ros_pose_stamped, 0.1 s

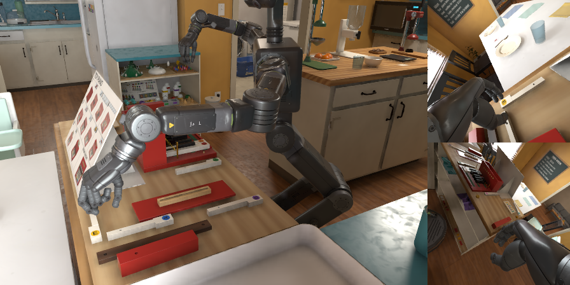R 397 -336 1074, 1 0 -100, 47 88 0, 22, tips 15 29 124, 23 66 126, 6 65 126, -10 40 66, -21 39 60. L 452 735 948, 0 -1 -100, -86 -50 1, 31, tips 15 -24 125, 24 -69 125, 6 -70 125, -10 -40 66, -21 -39 59. Base. Camera 153 1370 1416, 6 -90 -42, -100 -7 1
right_pose: {position: {x: 0.3966, y: -0.3365, z: 1.0740}, orientation: {x: 0.241, y: 0.970, z: 0.001, w: 0.003}}
right_gripper: {position: 0.0218}
right_thumb: {thumb_x: 0.0152, thumb_y: 0.0287, thumb_z: 0.1244}
right_index: {index_x: 0.0233, index_y: 0.0657, index_z: 0.1257}
right_middle: {middle_x: 0.0060, middle_y: 0.0653, middle_z: 0.1255}
right_ring: {ring_x: -0.0096, ring_y: 0.0402, ring_z: 0.0658}
right_little: {little_x: -0.0206, little_y: 0.0390, little_z: 0.0596}
left_pose: {position: {x: 0.4523, y: 0.7352, z: 0.9479}, orientation: {x: 0.867, y: -0.499, z: 0.002, w: 0.006}}
left_gripper: {position: 0.0306}
left_thumb: {thumb_x: 0.0147, thumb_y: -0.0238, thumb_z: 0.1247}
left_index: {index_x: 0.0236, index_y: -0.0692, index_z: 0.1252}
left_middle: {middle_x: 0.0061, middle_y: -0.0696, middle_z: 0.1253}
left_ring: {ring_x: -0.0101, ring_y: -0.0403, ring_z: 0.0662}
left_little: {little_x: -0.0210, little_y: -0.0386, little_z: 0.0594}
base: {forward: 0.0000, left: 0.0000, turn_left: 0.000}

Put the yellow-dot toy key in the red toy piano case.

right_pose: {position: {x: 0.3974, y: -0.3362, z: 1.0738}, orientation: {x: 0.241, y: 0.970, z: 0.002, w: 0.002}}
right_gripper: {position: 0.0223}
right_thumb: {thumb_x: 0.0153, thumb_y: 0.0282, thumb_z: 0.1251}
right_ring: {ring_x: -0.0096, ring_y: 0.0402, ring_z: 0.0655}
right_little: {little_x: -0.0211, little_y: 0.0389, little_z: 0.0600}
left_pose: {position: {x: 0.4723, y: 0.7572, z: 0.9212}, orientation: {x: 0.866, y: -0.499, z: 0.000, w: 0.002}}
left_gripper: {position: 0.0312}
left_thumb: {thumb_x: 0.0148, thumb_y: -0.0238, thumb_z: 0.1248}
left_index: {index_x: 0.0232, index_y: -0.0693, index_z: 0.1252}
left_middle: {middle_x: 0.0058, middle_y: -0.0694, middle_z: 0.1253}
left_ring: {ring_x: -0.0102, ring_y: -0.0407, ring_z: 0.0660}
left_little: {little_x: -0.0207, little_y: -0.0386, little_z: 0.0593}
base: {forward: 0.0000, left: 0.0002, turn_left: 0.000}
